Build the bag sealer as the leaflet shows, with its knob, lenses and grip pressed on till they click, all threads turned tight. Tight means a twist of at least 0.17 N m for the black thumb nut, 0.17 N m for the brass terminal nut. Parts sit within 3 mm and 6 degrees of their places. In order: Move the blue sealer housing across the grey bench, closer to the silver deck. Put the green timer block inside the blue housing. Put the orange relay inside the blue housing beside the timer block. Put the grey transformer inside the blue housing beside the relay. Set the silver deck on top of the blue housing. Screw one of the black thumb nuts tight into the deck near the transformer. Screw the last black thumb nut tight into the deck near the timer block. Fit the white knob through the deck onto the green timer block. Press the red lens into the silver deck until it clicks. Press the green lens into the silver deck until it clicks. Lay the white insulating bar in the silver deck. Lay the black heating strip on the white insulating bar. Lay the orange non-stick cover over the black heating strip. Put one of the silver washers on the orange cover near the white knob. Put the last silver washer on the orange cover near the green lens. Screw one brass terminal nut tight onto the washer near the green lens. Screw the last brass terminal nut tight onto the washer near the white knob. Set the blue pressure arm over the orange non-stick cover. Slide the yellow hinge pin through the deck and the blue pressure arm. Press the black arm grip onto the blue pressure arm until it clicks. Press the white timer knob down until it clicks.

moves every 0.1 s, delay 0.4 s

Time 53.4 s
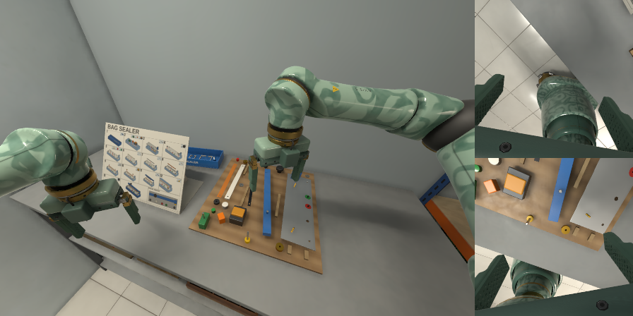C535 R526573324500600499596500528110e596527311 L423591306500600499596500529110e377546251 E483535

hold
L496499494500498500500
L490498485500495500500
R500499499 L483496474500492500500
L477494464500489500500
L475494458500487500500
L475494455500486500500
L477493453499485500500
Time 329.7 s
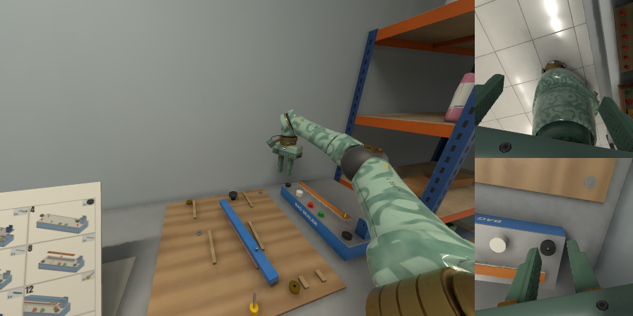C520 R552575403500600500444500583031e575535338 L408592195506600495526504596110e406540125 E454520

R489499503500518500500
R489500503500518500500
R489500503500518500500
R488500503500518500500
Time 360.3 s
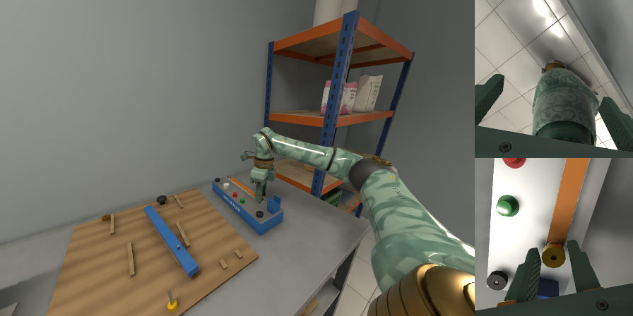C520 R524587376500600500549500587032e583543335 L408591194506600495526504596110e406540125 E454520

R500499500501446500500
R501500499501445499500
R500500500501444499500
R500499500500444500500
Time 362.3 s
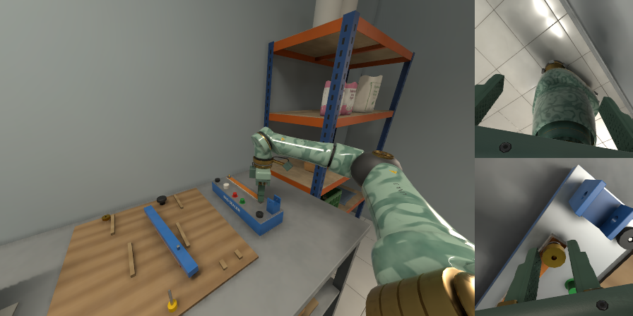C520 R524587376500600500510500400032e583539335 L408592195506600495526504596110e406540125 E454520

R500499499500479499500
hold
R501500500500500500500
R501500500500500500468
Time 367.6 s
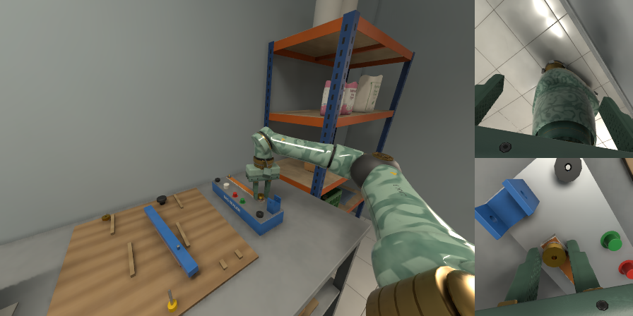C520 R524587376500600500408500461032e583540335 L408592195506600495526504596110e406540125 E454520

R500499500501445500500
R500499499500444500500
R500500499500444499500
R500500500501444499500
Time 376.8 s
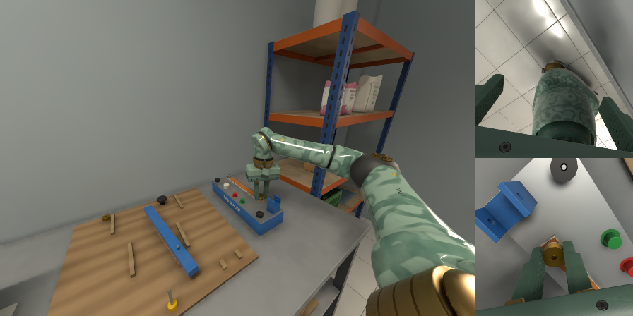C520 R524587376500600500400500505022e582541335 L408592195506600495526504596110e406540125 E454520

R500500499499556501500
R500500499499556501500
R500500499499556500500
R500500499499555500500
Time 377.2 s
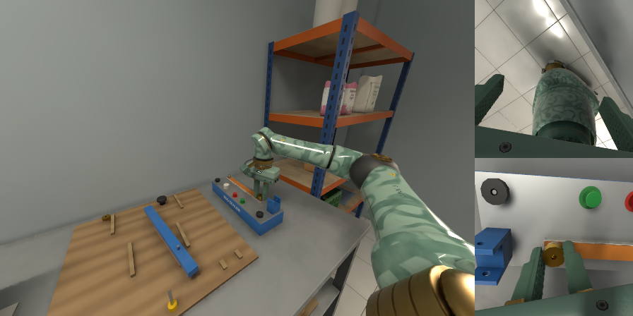C520 R524587376500600500437500577022e582541335 L408592195506600495526504596110e406540125 E454520

R500500499499551500500
R500500499499533501500
hold
hold
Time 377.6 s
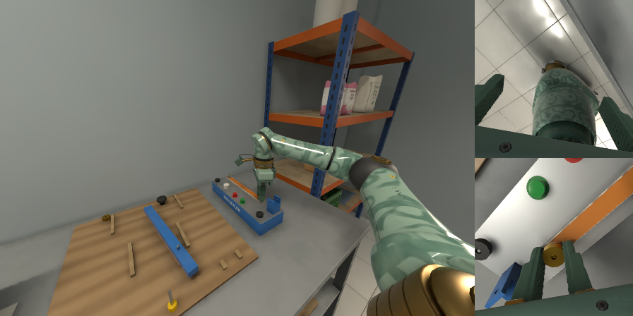C520 R524587376500600500516500599022e582543335 L408592195506600495526504596110e406540125 E454520

hold
R500500499500500500510
R500500499500500500509
hold
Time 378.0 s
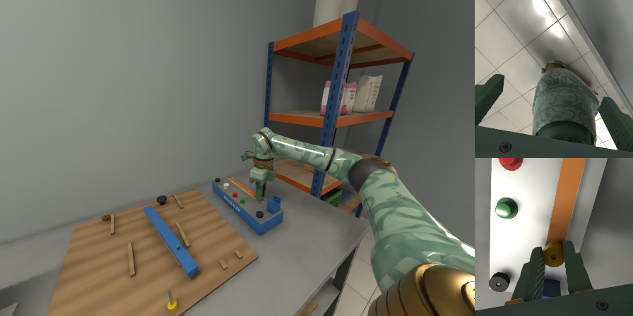C520 R524587376500600501552500585022e582543335 L408592195506600495526504596110e406540125 E454520

hold
R501499500500487500500
R501499500500465500500e501494500
R500499500500450500500
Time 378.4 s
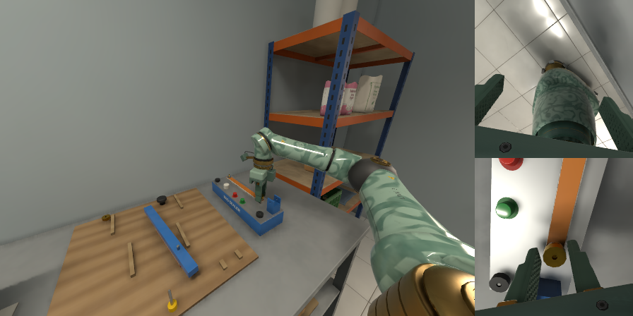C520 R524587376500600501552499585031e582543335 L408592195506600495526504596110e406540125 E454520

R500499500500445500500
R501500500501445500500
R500499500501445500500
R500499499501445500500
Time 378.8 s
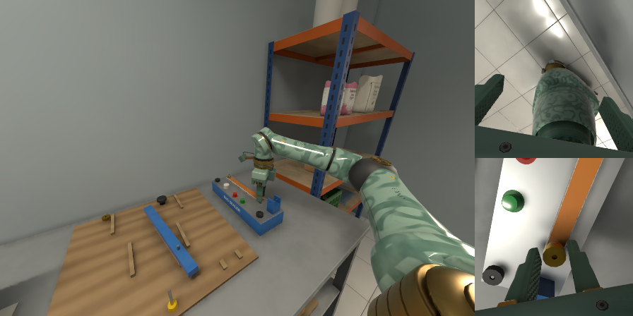C520 R524587376500600500521500598031e583541335 L408591195506600495526504596110e406540125 E454520

R500499499501444500500
R501500500501444499500
R501500500501445499500
R500499500500445500500
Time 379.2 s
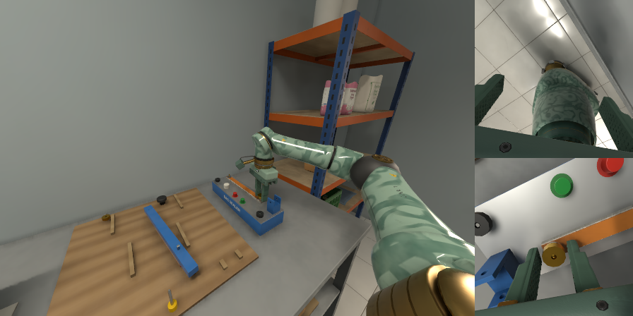C520 R524587376500600500442500581031e583541335 L408591194506600495526504597110e406540125 E454520

R500499500500444500500e501495500
R500499500501444500500
R500499499501445500500
R501500499500445500500
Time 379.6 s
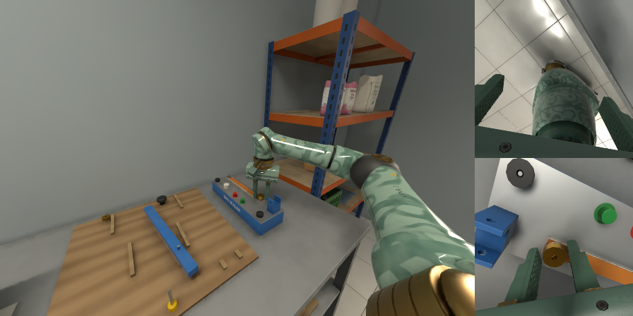C520 R524587376500600500401500511031e583540335 L408591194506600495526504596110e406540125 E454520

R501500500500444499500
R501499500501444500500
R500499500501445500500
R500499500501445500500
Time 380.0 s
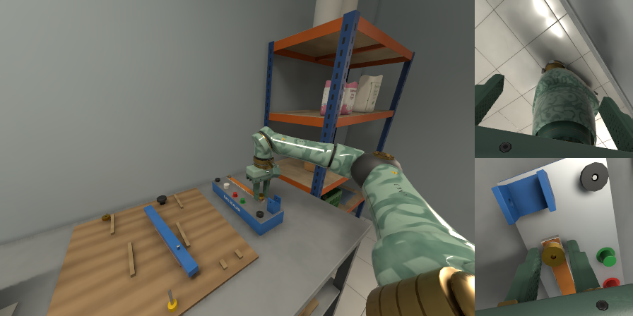C520 R524587376500600500425500434031e583539335 L408591194506600495526504596110e406540125 E454520

R500500500500445500500e501495500
R501500499500444499500
R501499499501444500500
R500500500500457500500
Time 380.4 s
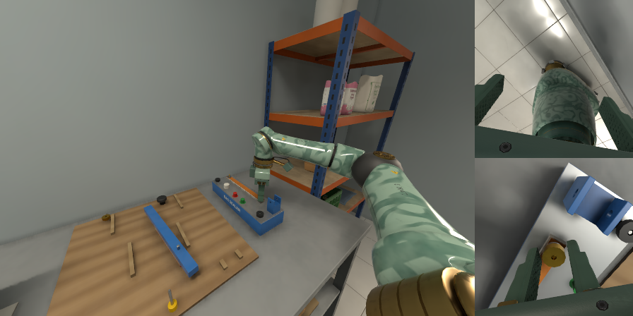C520 R524587376500600500499500400031e583539334 L408591194506600495526504596110e406540125 E454520

R500499500500479500500
hold
hold
R501500500500501500469
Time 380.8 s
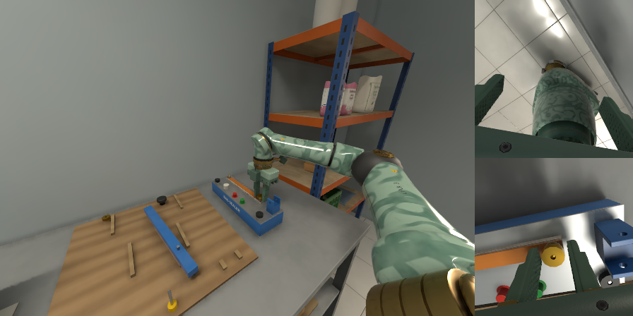C520 R524588376499600500572501431031e583538335 L408592195506600495526504596110e406540125 E454520

hold
hold
hold
hold
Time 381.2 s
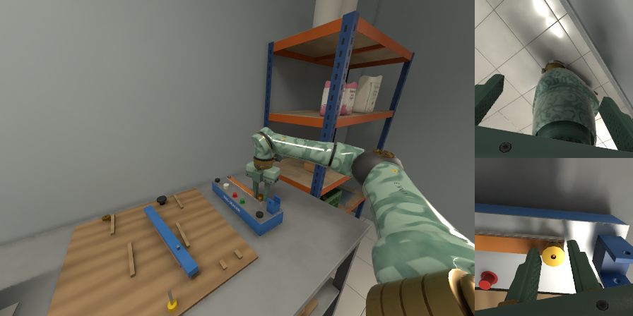C520 R524588376500600500579500439031e583538334 L408592195506600495526504596110e406540125 E454520

R500499499
hold
hold
R500499499500512500500
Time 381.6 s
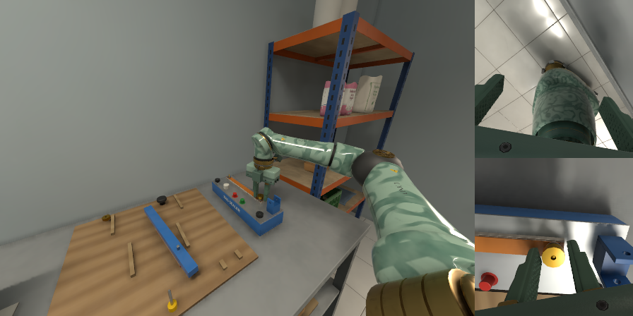C520 R524588376500600500579500438023e583538334 L408592195506600495526504596110e406540125 E454520

R500499499500534500500
R500499499499550500500
R500499499499555500500
R500499499499556500500
R500499500500556501500e501500500
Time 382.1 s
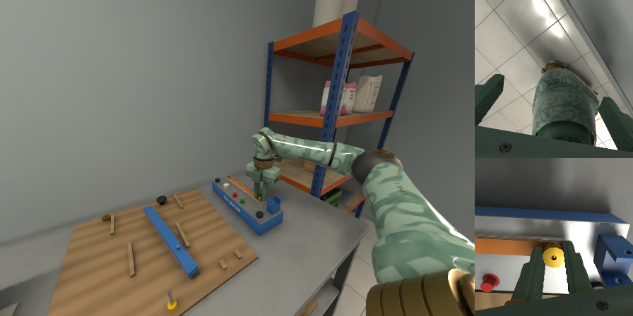C520 R524588376500600500569500428023e583538334 L408592195506600495526504596110e406540125 E454520

R500499500500556501500
R500499500500556501500
R500499500499556501500
R500499500499556501500
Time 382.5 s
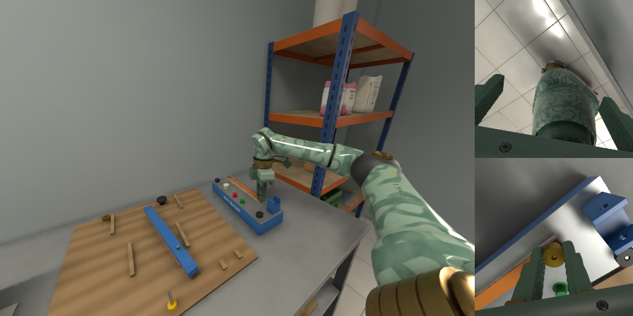C520 R524588376500600500494500400022e583539335 L408592195506600495526504596110e406540125 E454520

R500499500500555501500
R500499500500555500500
R500499500499556501500e500499501
R500499500499556501500
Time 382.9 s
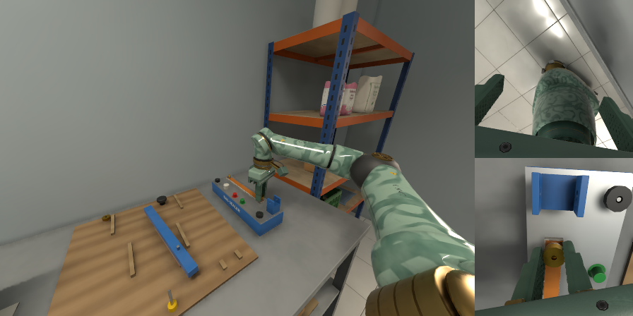C520 R524588376500600500422500438023e583540335 L408592195506600495526504596110e406540125 E454520

R500499500500556501500
R500499500500556500500
R500499500500555501500
R500499500499555501500
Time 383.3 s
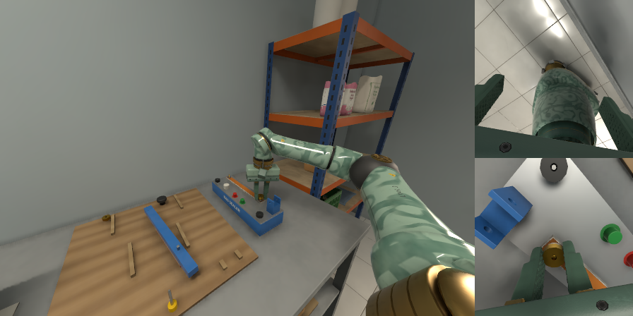C520 R524587376500600500401500516023e583540335 L408592195506600495526503596110e406540125 E454520

R501499500499556501500
R501499500500556500500e499499501
R501499500500556500500
R501499499499555500500
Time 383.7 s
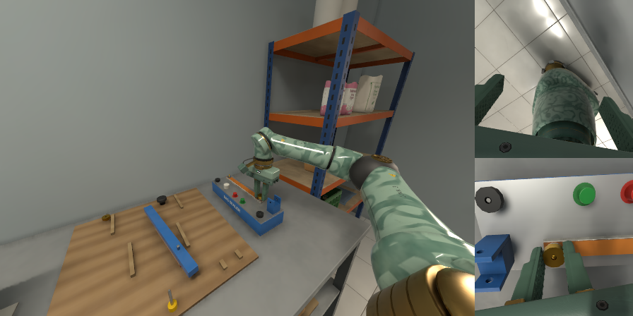C520 R524587376500600500446500584023e583542335 L408592195506600495526504596110e406540125 E454520

R501499499499543500500
R501499499499521501500
hold
R501499499500501500500
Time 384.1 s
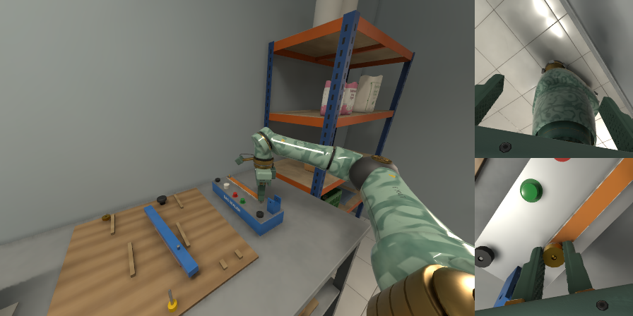C520 R524587376500600500526500597022e583542335 L408592195506600495526504596110e406540125 E454520

hold
hold
R501499499500499500510
R501499499500499500509
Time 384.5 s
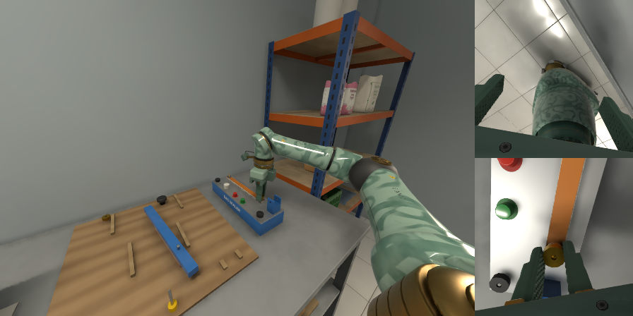C520 R524587376500600500553500585022e583543335 L408592195506600495526504596110e406540125 E454520

hold
R500500500
R500500500500487500500
R500500499500465500500
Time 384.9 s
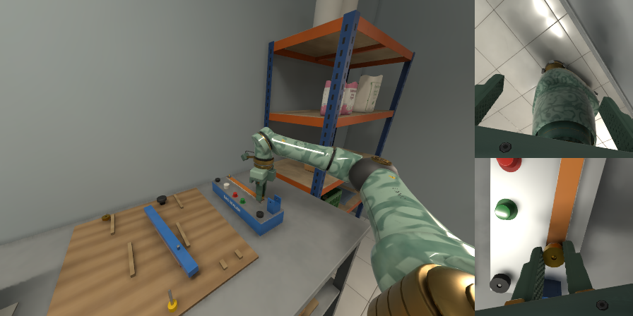C520 R524587376500600500553500585032e583543335 L408592195506600495526504596110e406540125 E454520

R500499499500450500500
R500499500501445499500
R500499500501444500500e499495501
R500500500501444500500
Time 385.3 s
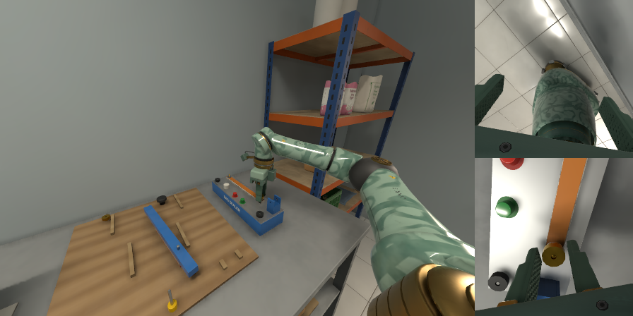C520 R524587376500600500540500592031e583542335 L408592195506600495526504596110e406540125 E454520

R501499500501444500500
R501499499501445500500
R500499499500445499500
R500500500500445499500
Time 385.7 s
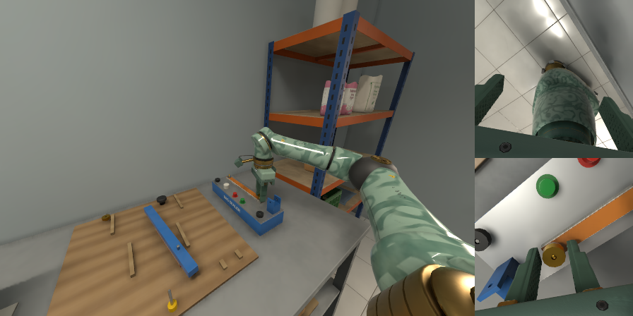C520 R524587376500600500460500592031e583541335 L408592195506600495526504596110e406540125 E454520

R500500500501444500500
R501499500501444500500e503495499
R501499500501445500500
R500499500500445500500
